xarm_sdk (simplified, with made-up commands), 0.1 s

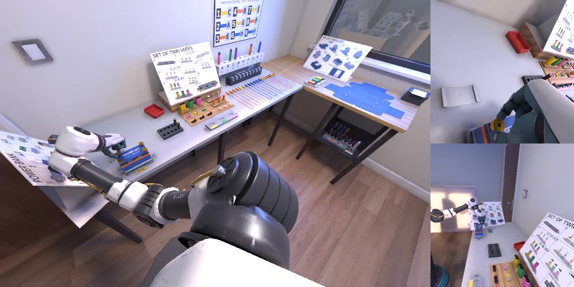R 570 -324 100, 0 0 -100, 29 -96 0, 6, tips 15 33 124, 16 61 125, 7 45 63, -10 43 56, -22 42 51. Base. Head -69 47. Camera 38 -77 647, 22 -63 -74, -93 -36 3
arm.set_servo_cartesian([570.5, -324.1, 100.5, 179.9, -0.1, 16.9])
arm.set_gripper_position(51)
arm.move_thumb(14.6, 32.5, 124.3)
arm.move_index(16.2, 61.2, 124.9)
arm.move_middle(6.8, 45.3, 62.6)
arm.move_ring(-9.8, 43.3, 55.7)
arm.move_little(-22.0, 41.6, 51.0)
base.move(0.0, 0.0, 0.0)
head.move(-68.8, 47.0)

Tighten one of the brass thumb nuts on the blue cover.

arm.set_servo_cartesian([571.1, -324.0, 100.7, 179.9, 0.0, 16.4])
arm.set_gripper_position(0)
arm.move_thumb(18.5, 42.5, 121.3)
arm.move_index(17.2, 53.2, 121.9)
arm.move_middle(6.8, 44.5, 63.3)
arm.move_ring(-9.9, 43.6, 55.6)
arm.move_little(-21.4, 41.0, 51.9)
base.move(-0.1, 0.0, 0.0)
